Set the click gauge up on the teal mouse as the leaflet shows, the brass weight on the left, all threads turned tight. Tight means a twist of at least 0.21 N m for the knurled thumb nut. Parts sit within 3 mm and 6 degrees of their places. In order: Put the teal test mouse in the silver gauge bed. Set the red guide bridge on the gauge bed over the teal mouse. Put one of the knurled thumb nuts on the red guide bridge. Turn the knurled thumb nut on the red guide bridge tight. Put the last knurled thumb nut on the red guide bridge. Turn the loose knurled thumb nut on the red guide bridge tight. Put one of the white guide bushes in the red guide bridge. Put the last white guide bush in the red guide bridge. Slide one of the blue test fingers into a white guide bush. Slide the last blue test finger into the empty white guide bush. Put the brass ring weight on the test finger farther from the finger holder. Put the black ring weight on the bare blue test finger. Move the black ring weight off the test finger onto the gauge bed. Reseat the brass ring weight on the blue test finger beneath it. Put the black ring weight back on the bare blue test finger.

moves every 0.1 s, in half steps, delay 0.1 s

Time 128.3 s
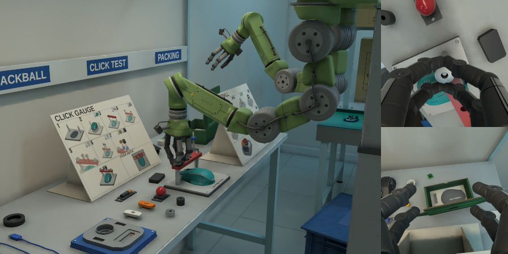C515 R528547716443574535553500585074t518455646i518545647m482545647r482455647e599556654 L489614576500600500440500580000t519504645i518494645m482496643r482501643e556574546

Lt499478486m500527482r500474482
Lt499487492i500523486m500517490r500484490
Lt499507499i500499497m500496499r500506500
Lt499518501i500482501m500480503r500523504
Lt499520502i500480502m500476504r500526504
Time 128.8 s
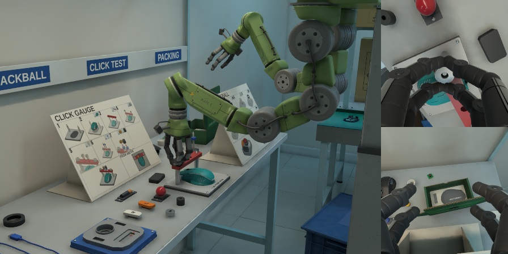C515 R528547716443574535553500585074t518455646i518545647m482545647r482455647e599556654 L489614576501600500440500580000t519507644i518493644m482495643r482503642e556574546

Lt500518502i500479503m500476504r500527504
Lt500508501i500490501m500489501r500514501
Li500497500m500498500r500503500
Lm500502500r500497500
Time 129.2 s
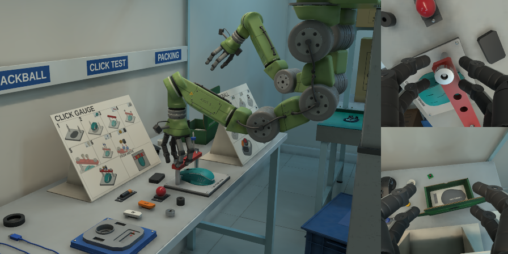C515 R528547716443574535553500585074t518455646i518545647m482545647r482455647e599556654 L488613576501600500440500580038t519527647i518473647m482471647r482530647e556574546

Li500501500m500503500
hold
hold
L501480498500492500500
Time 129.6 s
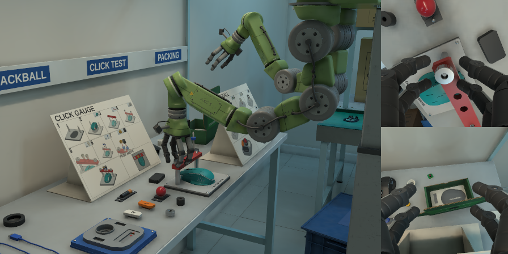C515 R528547716443574535553500585074t518455646i518545647m482545647r482455647e599556654 L488613576500600500440500580037t519527647i518474647m482474647r482526647e556574546

L501462496500482500500
L500460484500460500500
L497468472500438500500
L497486459500428500500m500499500
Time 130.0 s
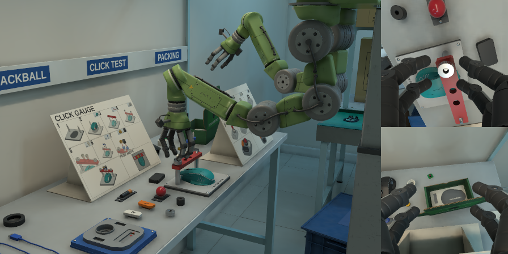C515 R528547716443574535553500585074t518455646i518545647m482545647r482455647e599556654 L488606573500600500419500559037t519526647i518474647m482474647r482526647e556568545

L497502451500426500500
L495508449500424500500
L495510449500424500500
L495510449500424500500
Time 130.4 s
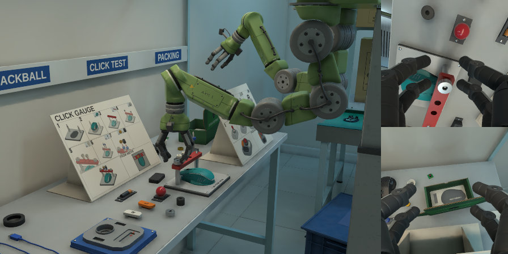C515 R528547716443574535553500585074t518455646i518545647m482545647r482455647e599556654 L487607564500600501401500513037t519526647i518474647m482473647r482526647e557566542

L495510452498424499500
L497510453498424499500
L496510455499424502500
L496510455499424502500
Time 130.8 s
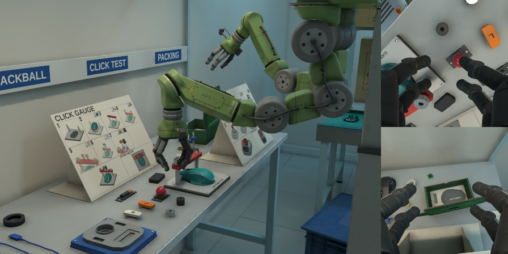C515 R528547716443574535553500585074t518455646i518545647m482545647r482455647e599556654 L486609554501600500410501457037t519526647i518474647m482473647r482526647e559565539

L496510455500426500500
L497510453500426500500
L497510453498424499500
L497508453497424500500e498502490
